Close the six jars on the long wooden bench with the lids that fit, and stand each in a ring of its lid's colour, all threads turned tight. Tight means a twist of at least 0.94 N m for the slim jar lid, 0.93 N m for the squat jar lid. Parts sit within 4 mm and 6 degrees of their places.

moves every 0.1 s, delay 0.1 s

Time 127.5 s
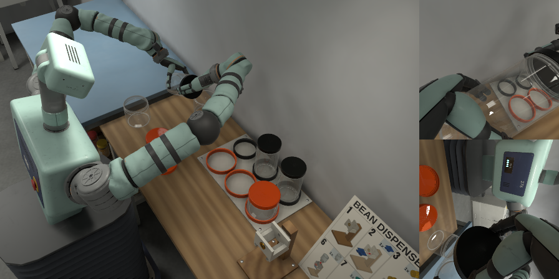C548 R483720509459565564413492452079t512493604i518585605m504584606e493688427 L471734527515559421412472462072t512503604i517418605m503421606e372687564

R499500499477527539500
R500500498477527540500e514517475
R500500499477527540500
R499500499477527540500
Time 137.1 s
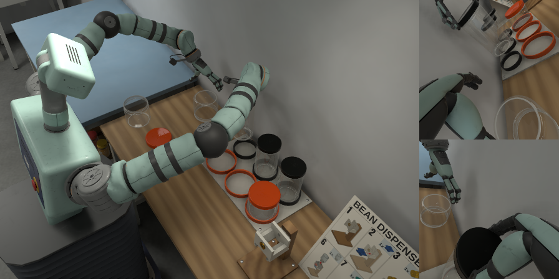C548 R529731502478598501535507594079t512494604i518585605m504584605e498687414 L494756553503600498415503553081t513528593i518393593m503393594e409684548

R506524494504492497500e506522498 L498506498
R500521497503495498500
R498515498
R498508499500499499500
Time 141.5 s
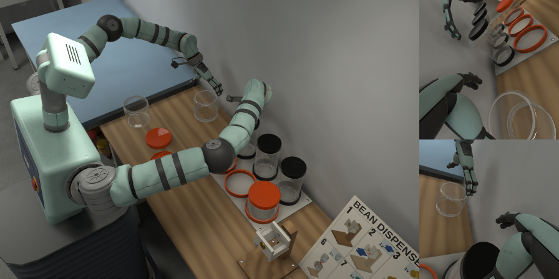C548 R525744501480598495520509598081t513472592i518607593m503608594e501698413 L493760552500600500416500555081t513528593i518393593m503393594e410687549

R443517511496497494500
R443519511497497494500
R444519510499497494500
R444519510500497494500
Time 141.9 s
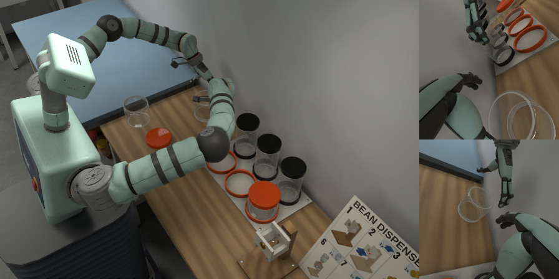C548 R501752506491599488517513598081t513472592i518607593m503608594e498690415 L493760552500600500416500555081t513528593i518393593m503393594e410687549

R444518510501497495500
R443519510501496496500
R444520510502496496500e483496532
R445520510503496497500
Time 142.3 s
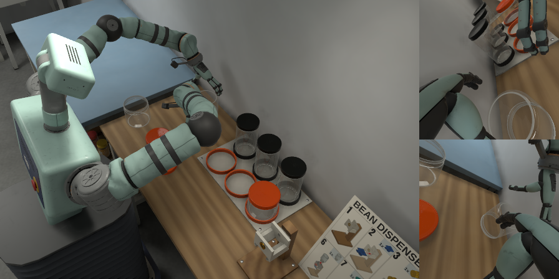C548 R476761511499599489513511599081t513472592i518607593m503608594e493685425 L493760552500600500416500555081t513528593i518393593m503393594e410687549

R445519509503494498500
R447521508504493499500
R457523507506491502500
R470524504506490504500
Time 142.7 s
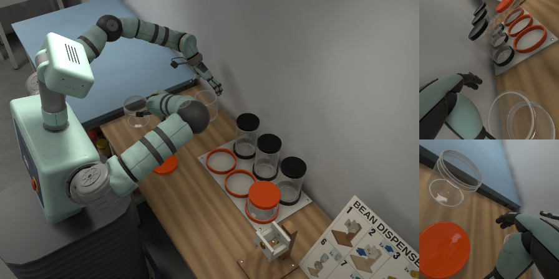C548 R453771515503600495503505600081t513472592i518607593m503608594e486688438 L493760553500600500416500555081t513528593i518393593m503393594e410687548

R485520501504493503500
R496515499
R500507498501500500500
R500501499
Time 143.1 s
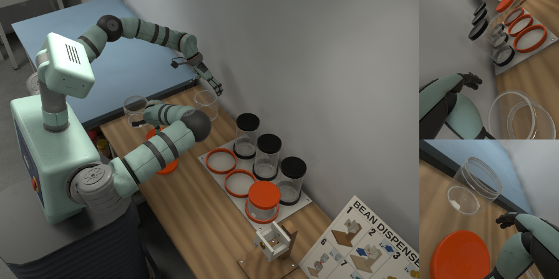C548 R447780516500600500495500600081t513472592i518607593m503608594e487699441 L493760553500600500416500555081t513528593i518393593m503393594e410687548

hold
hold
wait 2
R500499498
R501499498
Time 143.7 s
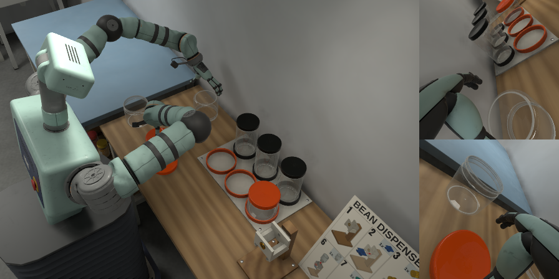C548 R447780517500600500495500600081t513472592i518607593m503608594e487699441 L493760553500600500416500555081t513528593i518393593m503393594e410687549

hold
hold
hold
R499505498 L499505499
R499512498 L499513499
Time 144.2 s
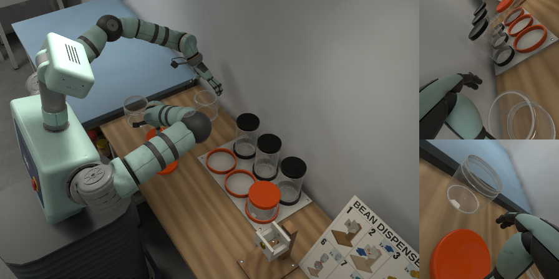C548 R448780516500600500495500600081t513472592i518607593m503608594e487700441 L493760553500600500416500555081t513528593i518393593m503393594e410687549

R500520499 L499522499
R499525499 L499528499
R499520499 L499522499
R499512499 L499513498
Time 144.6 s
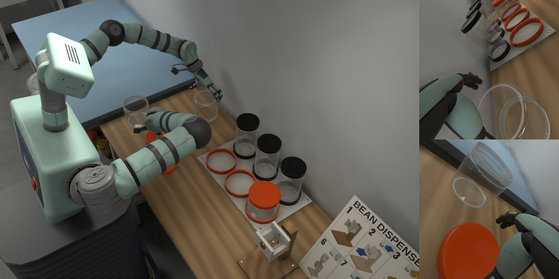C548 R447789516500600500495500600081t513472592i518607593m503608594e487708441 L493770553500600500416500555081t513528593i518393593m503393594e412694549

R499505498 L499505498
hold
L499498498
hold
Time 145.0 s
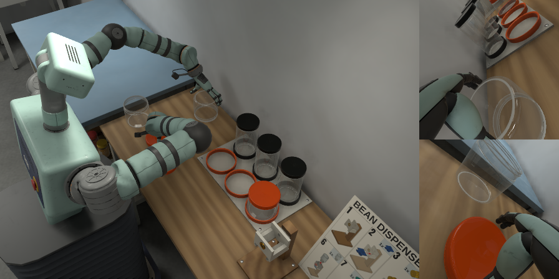C548 R447793516500600500495500600081t513472592i518607593m503608594e487711441 L493774553500600500416500555081t513528593i518393593m503393594e412696550

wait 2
Rt500505504i500495504m500495504 Lt500495503i500505504m500505504
hold
Ri500494504m500495504 Li500505504m500505504
Ri500494504m500494504 Li500506504m500505504
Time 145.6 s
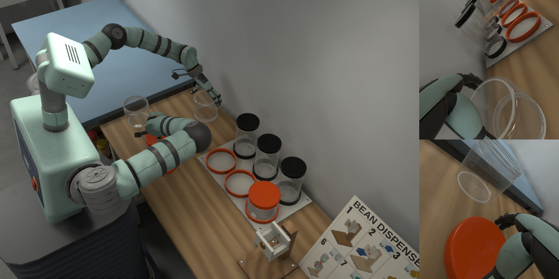C548 R447793516500600500495500600081t512475595i518603595m503604596e487711441 L493774553500600500416500555081t513525595i518397595m503397597e412696550

Rt500497497i500494504m500494504 Lt500499501i500506504m500505504
Ri500495503m500494503 Lt500499501i500506503m500506503
Ri500501499m500495503 Lt500498502i500501500m500506503
Rt500499499m500495503 Lt500496502i500499499m500506503
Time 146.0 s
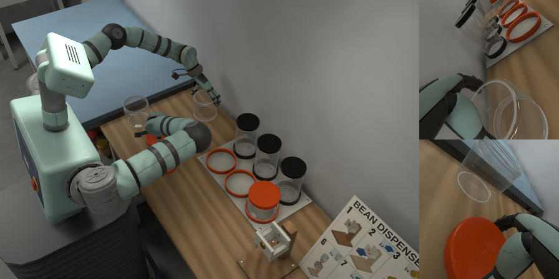C548 R447792516500600500495500600081t513474594i518598599m503597601e487711441 L493774553500600500416500555081t513522597i518403600m503403601e412696550

Rt500499499m500496503 Lt500499500m500505503
Rm500495503 Lm500501500
Rm500493502 Lt500486505i500509503m500506500
Rm500492502 Lt501469508i499520506m500512501
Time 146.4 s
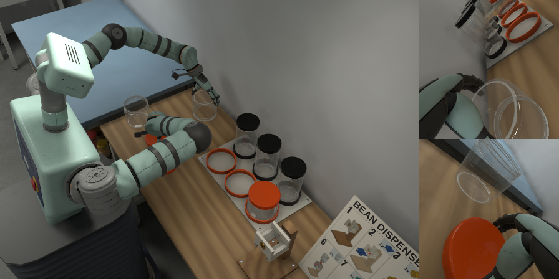C548 R447792516500600500495500600081t512472592i518600598m503595604e487711441 L493774553500600500416500555081t513521597i518402599m503407604e412696550

Rt500499499 Lt502457506i499527505m500517501
Li499525505m500518502
Lt501460504i499526505m501519502
Rm500494501 Lt500462503
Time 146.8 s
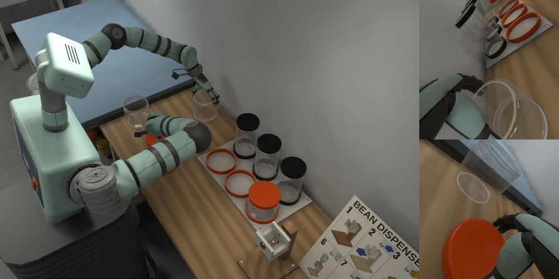C548 R447792516500600501495499600081t512472591i518600598m503593604e488711441 L493774553500600500416500555081t514513601i518407601m503408603e413696550

Lt499462503
hold
Rt500510506i499491503m500494501
Rt501523512i499481506m500488502
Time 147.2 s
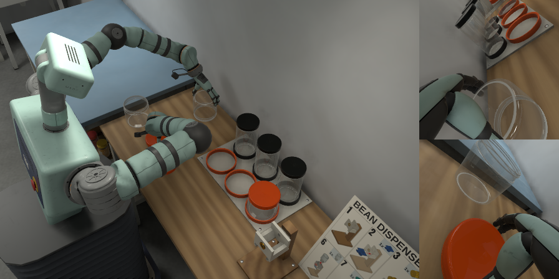C548 R447792516500600501495499600081t512472591i518600598m503592604e488711441 L493774553500600500416500555081t514513601i518408601m503409604e412696550

Rt502534513i499475506m500483502
Rt502531510i500478505m500481502
R500496499t502537509i500474505m500478501
R500488498t501539508i500474505m500478500e499487501
